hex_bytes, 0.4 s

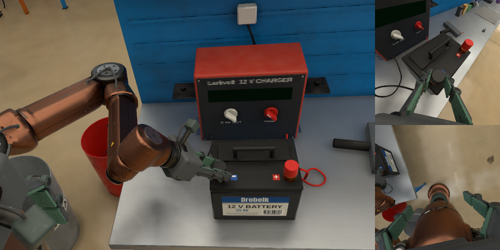R -223 398 156, 0 100 0, -7 0 -100, 138. L 4 726 544, 59 75 29, 44 0 -90, 35. Camera 1785, -8 71 70, 99 11 0

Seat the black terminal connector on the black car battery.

800800800800800800000800800800800800800D2C
